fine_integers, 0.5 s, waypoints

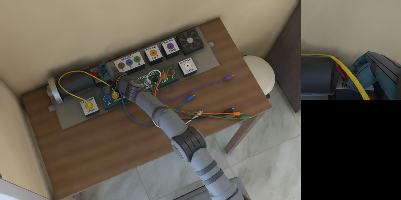R 750 208 53, 36 62 -70, 92 -34 18, 0, tips 15 36 88, 15 48 92, 6 36 62. Base. Camera 90 265 1424, 32 -13 -94, -41 -91 -1
75016,20806,5316,-21119,-15925,-10356,0,1483,3628,8831,1535,4759,9186,562,3638,6184,0,0,0

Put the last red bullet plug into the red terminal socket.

75086,21082,6028,-21124,-15924,-10334,2364,1466,1042,9046,1431,5740,9139,560,3641,6197,-1,2,0
